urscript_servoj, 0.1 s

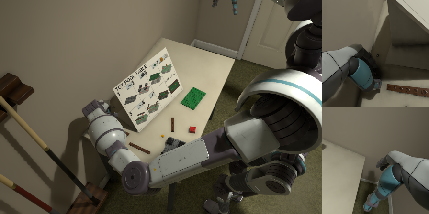R joints 16 73 12 109 68 -72 15, 604 -573 1112, 0 0 -100, 100 0 0, 119, tips 21 -14 152, 30 130 154, 6 130 155. L joints 53 41 -46 72 73 -50 -38, 781 307 764, 4 4 -100, -68 73 0, 40, tips 22 -29 153, 30 -89 154, 6 -90 154. Torso joints 532. Camera 47 690 1866, 39 -46 -80, -77 -64 0
servoj([0.2736, 1.2674, 0.2135, 1.8994, 1.1810, -1.2514, 0.2648]) # right
rq_move(0) # right
set_thumb([0.021, -0.014, 0.152]) # right
set_index([0.030, 0.130, 0.154]) # right
set_middle([0.006, 0.130, 0.155]) # right
servoj([0.9252, 0.7205, -0.8011, 1.2601, 1.2816, -0.8657, -0.6607]) # left
rq_move(168) # left
set_thumb([0.022, -0.029, 0.153]) # left
set_index([0.030, -0.089, 0.154]) # left
set_middle([0.006, -0.090, 0.154]) # left
set_torso([0.532])

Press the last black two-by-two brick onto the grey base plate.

set_thumb([0.021, -0.013, 0.152]) # right
servoj([0.9253, 0.7207, -0.7947, 1.2504, 1.3093, -0.8828, -0.6724]) # left
rq_move(163) # left
set_thumb([0.022, -0.025, 0.154]) # left
set_index([0.030, -0.091, 0.155]) # left
set_middle([0.006, -0.092, 0.155]) # left
